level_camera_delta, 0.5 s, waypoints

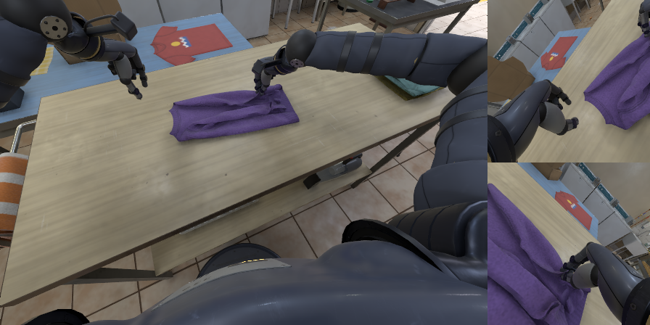R 59 395 538, -4 99 11, -49 -11 86, 0, tips 16 39 125, 25 50 126, 7 49 126, -10 43 56, -22 42 51. L -263 293 408, 1 100 0, -2 0 -100, 18, tips 15 -24 125, 15 -70 126, 7 -44 75, -10 -40 66, -22 -39 60. Base. Head -15 58. Camera 1295, 0 85 53, 100 0 0

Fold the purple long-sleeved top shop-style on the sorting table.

R504502486515520508501t504540478i493481490m497481488r500500500l500499501 L499500500500502500499t500500500i500500500m500500500r500500500l500500500 B500500500
